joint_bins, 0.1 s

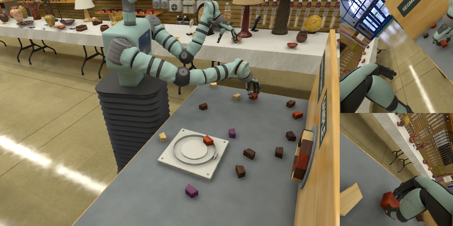R joints 70 17 -43 46 70 -62 -3, 676 -45 37, 16 -14 -98, 66 75 0, 20, tips 12 24 104, 19 55 105, 4 56 105. L joints 65 -15 32 112 43 -163 48, 520 211 238, 0 0 -100, -100 0 0, 81, tips 13 10 103, 18 -89 104, 3 -90 105. Torso joints 284. Base. Camera 551 -1176 676, -24 79 -56, 97 24 -8

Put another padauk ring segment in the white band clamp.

123 140 129 152 124 113 155 16 128 128 128 128 128 128 128 128 128 128 128 128 128 128 128 128 255 128 128 128 128 128 128 128 128 128 128 128 128 128
